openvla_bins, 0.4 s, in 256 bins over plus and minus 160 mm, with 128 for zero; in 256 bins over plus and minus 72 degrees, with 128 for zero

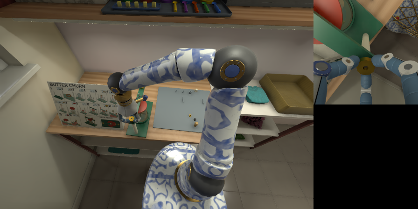R -131 73 611, 0 58 81, 1 81 -58, 22, tips 0 -19 146, 17 9 146, -16 10 145. Base. Camera 736, 0 -58 -81

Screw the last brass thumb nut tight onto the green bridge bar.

128 128 128 128 177 195 13 128 128 128 127 130 128 128 127 128 128 128 128
